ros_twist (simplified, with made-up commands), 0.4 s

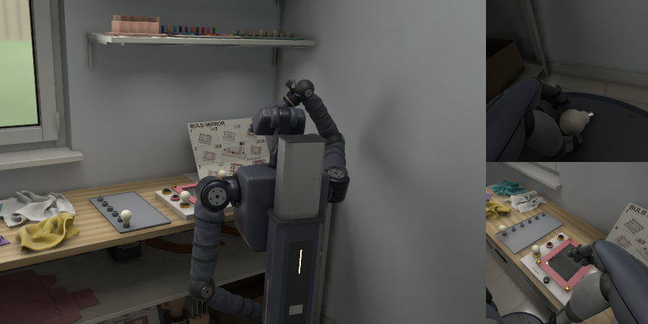R 288 -28 1096, -33 38 -87, 76 65 0, 96, tips 15 -12 123, 21 106 124, 4 106 125, -13 107 122, -28 104 102. L 79 -151 288, -27 -47 -84, -79 61 -9, 34, tips 15 -21 124, 24 -70 125, 6 -70 125, -10 -40 65, -21 -39 59. Base. Camera -1414 618 1503, 91 -30 -28, -30 -95 5

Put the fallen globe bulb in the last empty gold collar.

right_twist: {linear: {x: 0.000, y: 0.000, z: 0.000}, angular: {x: 0.00, y: 0.00, z: 0.00}}
right_gripper: {position: 0.096}
right_thumb: {thumb_x: 0.000, thumb_y: 0.000, thumb_z: 0.000}
right_index: {index_x: 0.000, index_y: 0.000, index_z: 0.000}
right_middle: {middle_x: 0.000, middle_y: 0.000, middle_z: 0.000}
right_ring: {ring_x: 0.000, ring_y: 0.000, ring_z: 0.000}
right_little: {little_x: 0.000, little_y: 0.000, little_z: 0.000}
left_twist: {linear: {x: 0.002, y: 0.002, z: 0.096}, angular: {x: 0.00, y: 0.00, z: 0.00}}
left_gripper: {position: 0.016}
left_thumb: {thumb_x: 0.006, thumb_y: -0.057, thumb_z: -0.024}
left_index: {index_x: -0.004, index_y: 0.034, index_z: -0.011}
left_middle: {middle_x: 0.000, middle_y: 0.030, middle_z: -0.012}
left_ring: {ring_x: 0.000, ring_y: 0.002, ring_z: -0.011}
left_little: {little_x: 0.001, little_y: -0.003, little_z: -0.010}
cmd_vel: {linear: {x: 0.000, y: 0.000}, angular: {z: 0.000}}
